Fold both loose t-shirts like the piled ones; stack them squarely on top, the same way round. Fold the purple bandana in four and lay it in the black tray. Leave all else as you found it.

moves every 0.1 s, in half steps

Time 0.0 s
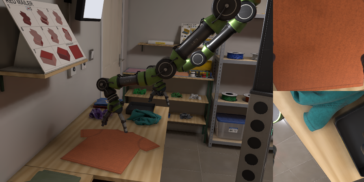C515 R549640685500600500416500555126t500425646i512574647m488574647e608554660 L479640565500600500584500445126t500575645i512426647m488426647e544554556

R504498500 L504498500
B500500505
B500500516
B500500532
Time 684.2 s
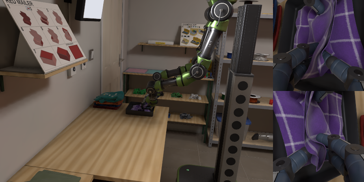C515 R527658726439572467422439512000t500495647i512505648m488505647e627573742 L523658704457566562578561488000t500506646i512496647m488496648e605571641

R498486500500500502500 L498486500
R496480500500500504500 L496480500500500504500
R494474502 L492474502
R490470502500500504500 L490470500500500504500
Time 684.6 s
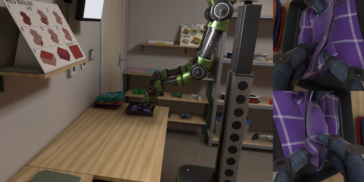C515 R526655726438571467423438512000t500495647i512505648m488505647e628573742 L522655704457566562577563488000t500506646i512496647m488496648e606572641

R490468502500500504500 L488468502502500504500
R488468502500500506500 L488468502502500504500
R488470502 L488468502502500504500
R486470502502500506500 L488468502500500504500
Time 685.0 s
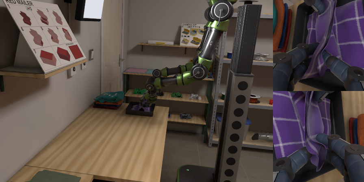C515 R525651727436569467424436512000t500495647i512505648m488505647e629573742 L520651704455564562576564488000t500506646i512496647m488496648e606572641

R486470502 L486468502500500506500
R484468502502500504500 L484470502
R484470504500500504500 L484470502502500504500
R482470504500500504500 L484472502502500504500
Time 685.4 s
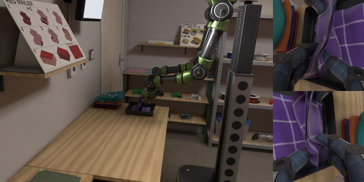C515 R522646727435568467425434512000t500495647i512505648m488505647e629573742 L518646704454563562574566488000t500506646i512496647m488496648e606572640

R482472504500500504500 L482472504
R482472502500500504500 L482470504500500504500
R482472504500500504500 L480472503500500504500
R482472504500500504500 L480472503500500504500
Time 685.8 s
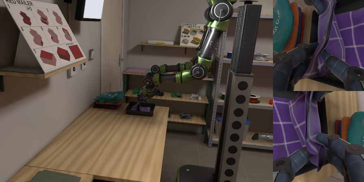C515 R519642728433567467427433512000t500495647i512505648m488505647e627573742 L514642705453562562573567489000t500506646i512496647m488496648e605572641

R480474503502500504500 L480474503502500504500
R480474503 L480474503502500504500
R478476503502500504500 L478476503
R476476503 L478476503500500504500
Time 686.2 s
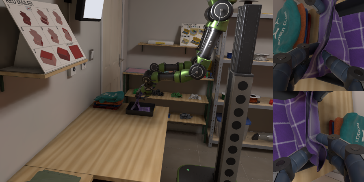C515 R515638728432566468428431511000t500495647i512505648m488505647e625573742 L511638706451561563572569489000t500506646i512496647m488496648e604571641

R476478503 L476478503
R476478503500500502500 L476478503
R476480503 L474480503500500502500
R474480503500500502500 L474480503
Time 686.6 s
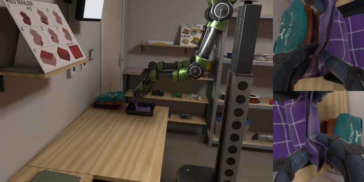C515 R511634729431565468429430511000t500495647i512505648m488505647e622572743 L507634706451560563571570489000t500506646i512496647m488496648e601570642

R472482503500500502500 L472482503
R472482503 L472482503500500502500
R472482505500500502500 L472484503
R472484505 L472484503
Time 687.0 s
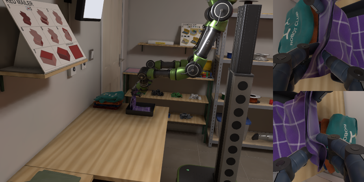C515 R506632729431564468430430511000t500495647i512505648m488505647e618571743 L502632707450560563570570489000t500506646i512496647m488496648e597569644

R474486505 L474486503
R476488503500500502500 L476488503
R482490502 L480490503
R486494502 L486492504
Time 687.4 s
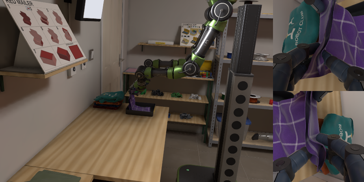C515 R502630730430564468430429511000t500495647i512505648m488505647e614569743 L498630708450560563570570489000t500506646i512496647m488496648e593567645

hold
L498496500
hold
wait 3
R502500498 L502502500502500502500
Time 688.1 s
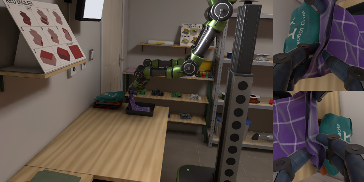C515 R501630730430564468430429511000t500495647i512505648m488505647e613569743 L497630708450560563570570489000t500506646i512496647m488496648e592567645

R502504498 L502506500
R502510498 L504512500
R504516498 L504516498
R506522498502500500500 L506520498
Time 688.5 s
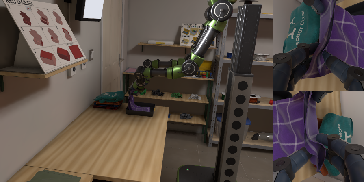C515 R501631730430564468430429511000t500495647i512505648m488505647e613569743 L497631708450559563570571489000t500506646i512496647m488496648e592567645

R506524498 L510524498
R508524498 L514524498
R512524498500500498500 L518524498
R518520498 L520520497500500498500
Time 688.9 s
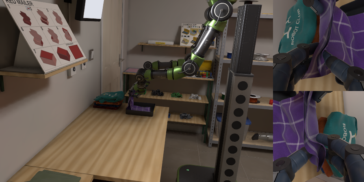C515 R501635730430564468430429511000t500495647i512505648m488505647e613569743 L498635708450559563570571489000t500506646i512496647m488496648e593567645

R522518497500500498500 L524518495
R524516497500500496500 L526516495500500496500
R524514497 L528514495
R524512497500500496500 L530512495498500496500
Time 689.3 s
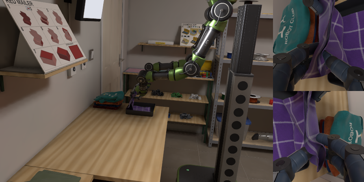C515 R505638730431565468429431511000t500495647i512505648m488505647e615570743 L502638707450560563571570489000t500506646i512496647m488496648e595568644

R526510497500500496500 L530512495498500496500
R528510495498500494500 L530510495498500494500
R528510495 L530510495
R526510495498500494500 L528510497500500494500
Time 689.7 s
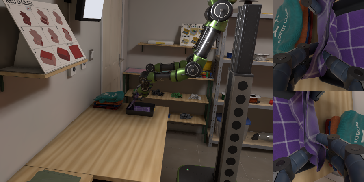C515 R509640729433567468427433511000t500495647i512505648m488505647e618570743 L506640706452562562573568489000t500506646i512496647m488496648e598569643

R526510497 L528512497500500494500
R526512497500500494500 L528512497500500494500
R526514497500500494500 L528514495500500494500
R524516495498500494500 L528516495
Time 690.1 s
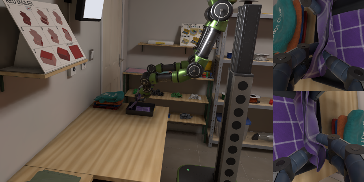C515 R513642729435569468425435511000t500495647i512505648m488505647e620571743 L510642706454563562575565489000t500506646i512496647m488496648e600570643

R522516495498500494500 L526516495498500494500
R522518497 L524518497
R522518497500500494500 L524518497498502494500
R522520497 L524520497
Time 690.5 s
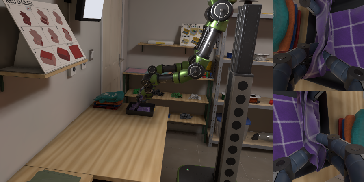C515 R516645728437571467423437512000t500495647i512505648m488505647e621571743 L514645705456565562577563488000t500506646i512496647m488496648e602571642

R522520497500500494500 L524520497500500494500
R522520497 L524520495500500494500
R522520497498500494500 L524520495
R522520497 L522520497498500496500
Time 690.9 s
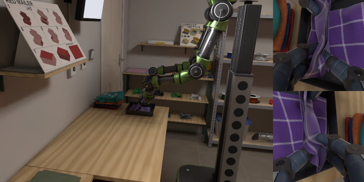C515 R519649727439572467421439512000t500495647i512505648m488504647e622572742 L518649705458566562578561488000t500506646i512496647m488496648e603571642

R522520497498500496500 L522520497498500496500
R522522497500500496500 L520520497498500496500
R520522497500500496500 L522522497500500496500
R520522497500500496500 L520522497500500496500
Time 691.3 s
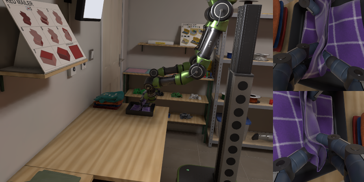C515 R523652727441574467420441512000t500495647i512505648m488504647e623572742 L521652704459568561580559488000t500506646i512496647m488496648e604571642

R518522496498500496500 L520522497500500496500
R518520496498500496500 L518520496500500496500
R516518498 L516520496
R512514498500500498500 L514516498
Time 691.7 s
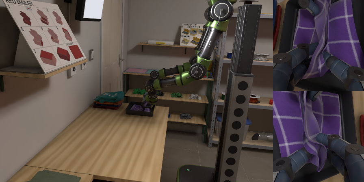C515 R525656726443575466419443513000t500495647i512505648m488504647e623572742 L524656704461568562581557488000t500506646i512496647m488496648e604571642

R510510498 L510512498500500498500
hold
L504502498
hold
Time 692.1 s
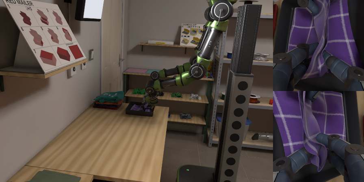C515 R526657726443575466418444513000t500495647i512505648m488504647e623572742 L525658704462569562582557488000t500506646i512496647m488496648e604571642

R502500500
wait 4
Rm500481490 L504498500t500477487i500517491m500520489
Rt500512492i500492495m500493495 Lt500489493i500506496m500508495
R502496500t500489499i500515500m500515500 Lt500513499i500489499m500489499
R500494500t500469499i500529499m500530500 L502496498t500526500i500474500m500466500
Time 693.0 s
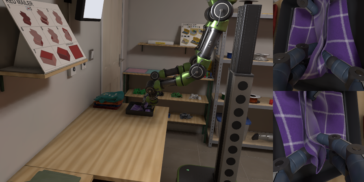C515 R526657726443575466418444513000t500494646i512506647m488505647e623572742 L525658704462569562582557488000t500507645i512495646m488495648e604571642

R500492500t500468500m500528500 L500494498t500533500i500467500m500468499
R500492500t500476499i500521499m500521499 L500492498t500523500i500475500m500477499
R500490502t500490499m500511499 L500492498t500511500i500488500
R502492504t500497500 L502490496t500503500
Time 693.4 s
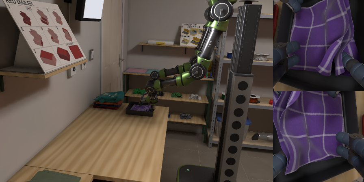C515 R526656727443575466418444513057t500462645i512535647m488536647e624572742 L525657703462569562582557488058t500538645i512463646m488464647e604571641

R504490508m500502500 L502490492
R506490510 L502490486
R508490514 L502490484
R510490514 L502490482
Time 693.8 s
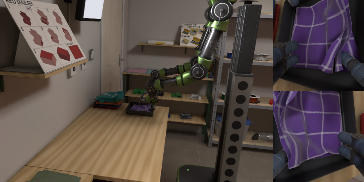C515 R526655728443575466418444513059t500461645i512537646m488537646e624572743 L525655702462569561582557488060t500539645i512463647m488463647e606572640

R508490516 L502490482
R508490516 L502490482
R508490518 L500488482
R508490518 L500488482
